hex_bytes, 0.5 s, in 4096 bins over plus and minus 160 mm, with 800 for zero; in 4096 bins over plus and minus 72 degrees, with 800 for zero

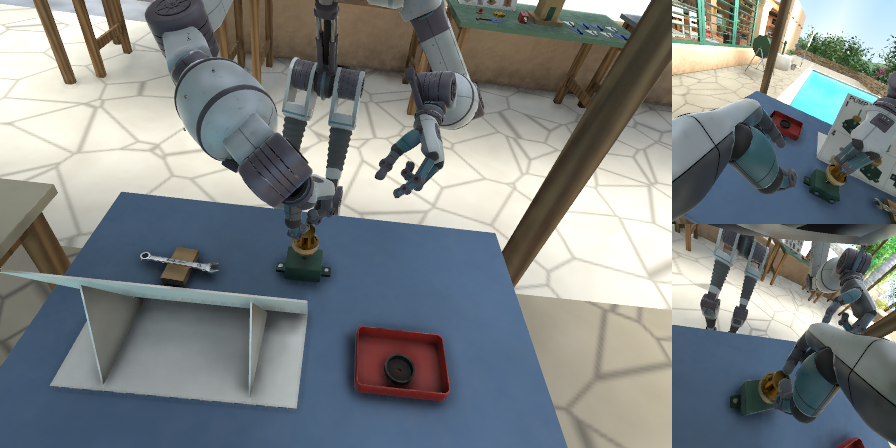R 2 578 576, 1 100 -1, 58 0 81, 1, tips 24 42 133, 27 74 136, 8 54 93. L 177 520 681, -65 64 -40, -52 1 85, 26, tips 22 -26 153, 22 -90 155, 9 -54 92. Camera 716, 7 69 72, 99 -10 0

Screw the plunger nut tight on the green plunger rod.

8088018018018007EDFFF8008077F47F9812802800800800801801801800800800C89800800800800800800800800800
